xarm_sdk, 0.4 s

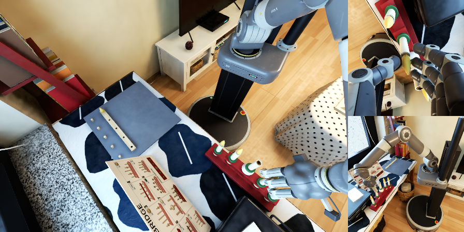R 535 325 225, -4 -21 -98, 77 -63 10, 22, tips 0 -24 176, 30 21 178, 0 21 179, -30 21 178. Base. Camera 792 99 831, -39 -30 -87, -55 83 -4
arm.set_servo_cartesian([535.0, 325.0, 225.2, 174.1, 10.7, 49.5])
arm.set_gripper_position(120)
arm.move_thumb(0.0, -23.7, 175.7)
arm.move_index(30.3, 20.8, 178.2)
arm.move_middle(0.0, 21.2, 178.6)
arm.move_ring(-30.3, 20.8, 177.9)
base.move(0.0, 0.0, 0.0)

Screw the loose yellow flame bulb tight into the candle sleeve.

arm.set_servo_cartesian([534.9, 325.0, 226.1, 184.4, 11.1, 98.9])
arm.set_gripper_position(123)
arm.move_thumb(0.0, -24.1, 175.7)
arm.move_index(30.3, 20.9, 178.3)
arm.move_middle(0.0, 21.1, 178.5)
arm.move_ring(-30.3, 21.2, 178.0)
base.move(0.1, 0.1, 0.0)
